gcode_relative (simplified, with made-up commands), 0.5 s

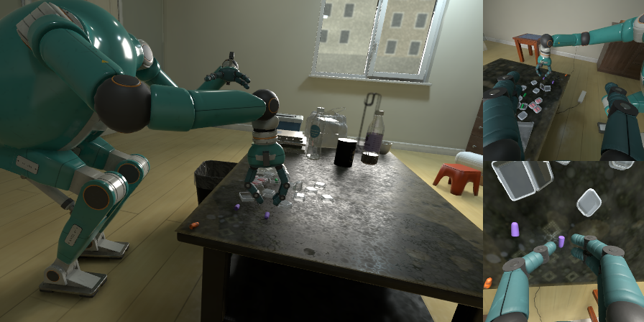R 651 -248 52, 15 0 -99, 99 -4 15, 23, tips 0 -20 146, 12 19 147, -12 19 147. L 502 149 326, 4 -97 -24, -100 -5 4, 126, tips 0 75 145, 12 -74 147, -12 -74 147. Camera 577 -879 337, 0 96 -29, 100 2 7

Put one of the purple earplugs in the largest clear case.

T1 G91 G1 X0.9 Y-2.6 Z-8.7 A0.0 B2.8 C-3.3 S22.8
T2 G91 G1 X0.0 Y-0.1 Z0.0
